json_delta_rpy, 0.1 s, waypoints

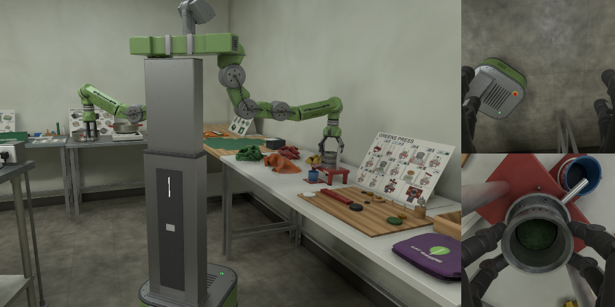R 397 -646 149, 0 0 -100, 5 100 0, 61, tips 18 -39 146, 18 37 146, -18 37 146, -18 -38 146. L 5 617 202, 0 0 -100, 81 59 0, 126, tips 18 74 147, 18 -74 147, -18 -74 147, -18 74 147. Base. Camera -1437 -803 530, 91 36 -22, 37 -93 1

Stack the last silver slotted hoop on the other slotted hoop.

{"right": {"position": {"x": -0.7, "y": 0.1, "z": -0.1}, "grip": 0.36, "thumb": {"thumb_x": -0.8, "thumb_y": 11.1, "thumb_z": -1.0}, "index": {"index_x": 2.0, "index_y": -17.5, "index_z": -2.4}, "middle": {"middle_x": 2.0, "middle_y": -16.9, "middle_z": -2.4}, "ring": {"ring_x": 2.0, "ring_y": 18.2, "ring_z": -3.0}}, "left": {"position": {"x": -0.2, "y": 0.3, "z": 0.0}, "rotation": {"roll": 0.0, "pitch": 0.2, "yaw": -0.1}}, "base": {"forward": -0.1, "left": -0.3, "turn_left": 0.0}}
